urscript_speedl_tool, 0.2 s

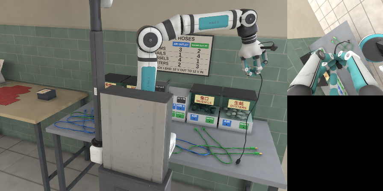R 513 234 1001, 38 92 10, -89 34 29, 11, tips 0 -11 144, 11 -2 144, 12 10 144, -12 8 144, -5 -2 140. Base. Camera 751, 1 34 94, 100 -2 0

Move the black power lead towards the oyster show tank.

speedl(in_tool([0.050, -0.066, 0.193, -0.15, 0.15, 0.01]), a=5)
rq_move(255)
set_thumb([0.000, 0.000, 0.000])
set_index([0.000, 0.000, 0.000])
set_middle([0.000, 0.000, 0.000])
set_ring([0.000, 0.000, 0.000])
set_little([0.000, 0.000, 0.000])
set_base([0.000, 0.000, 0.00])
